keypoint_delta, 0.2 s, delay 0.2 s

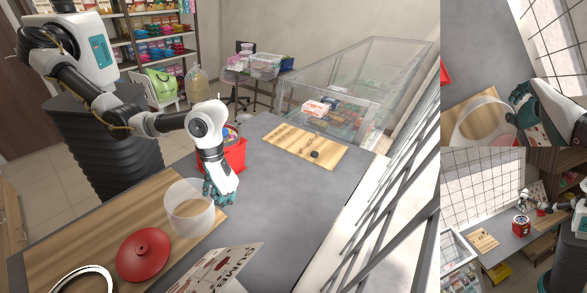R -32 444 352, -44 90 -2, 84 40 -35, 23, tips 15 28 125, 24 66 125, 6 66 125, -10 40 66, -22 39 60. Base. Camera 584, -2 61 79, 100 3 0

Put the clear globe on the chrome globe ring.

R500537501497499500505502497t500500500i500500500m500500500r500500500l501501500 B500500500
